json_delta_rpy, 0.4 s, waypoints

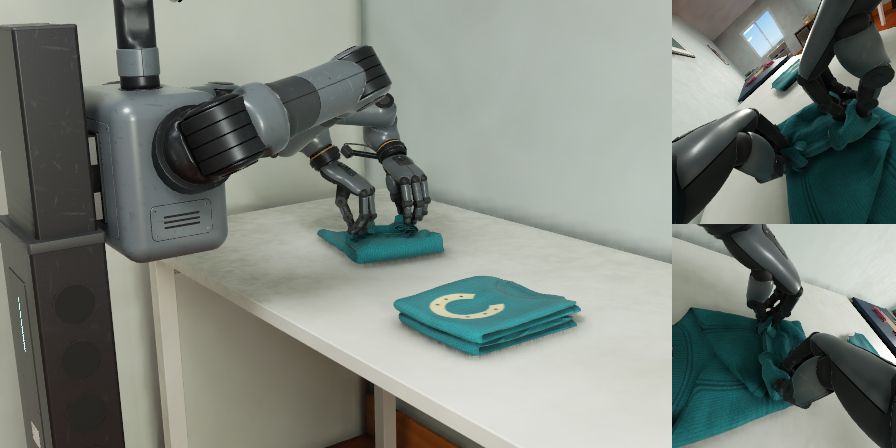R 519 123 51, -5 6 -100, 62 -78 -8, 1, tips 19 43 121, 25 60 125, 6 60 125, -13 52 121. L 640 106 51, -2 -21 -98, 11 97 -21, 0, tips 16 -44 121, 25 -61 126, 6 -57 125, -13 -50 121. Base. Camera -430 -1353 507, 51 82 -25, 85 -53 -3

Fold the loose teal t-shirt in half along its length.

{"right": {"position": {"x": 4.0, "y": 15.4, "z": -0.1}, "rotation": {"roll": 0.0, "pitch": -0.1, "yaw": -0.1}, "grip": 0.00, "thumb": {"thumb_x": 3.7, "thumb_y": 29.9, "thumb_z": -17.0}, "index": {"index_x": -2.0, "index_y": -26.1, "index_z": -12.0}, "middle": {"middle_x": 0.0, "middle_y": -13.5, "middle_z": -6.2}, "ring": {"ring_x": -0.1, "ring_y": -0.1, "ring_z": 0.0}}, "left": {"position": {"x": 4.4, "y": 19.0, "z": -0.9}, "thumb": {"thumb_x": 6.0, "thumb_y": -30.6, "thumb_z": -17.4}, "index": {"index_x": -1.9, "index_y": 27.0, "index_z": -12.3}, "middle": {"middle_x": 0.0, "middle_y": 12.7, "middle_z": -6.3}, "ring": {"ring_x": -0.1, "ring_y": 0.1, "ring_z": 0.0}}}
